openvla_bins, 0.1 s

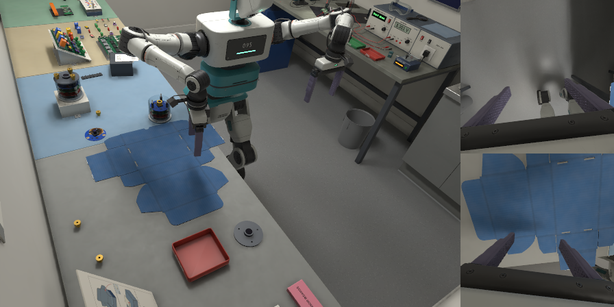R -132 -41 1229, -11 72 68, -25 -68 69, 106. L 370 -240 1371, -12 73 68, -85 28 -44, 128. Base. Camera 948, 11 -73 -68

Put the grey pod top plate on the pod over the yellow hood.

128 128 128 128 128 128 212 128 128 128 128 128 128 255 152 128 128
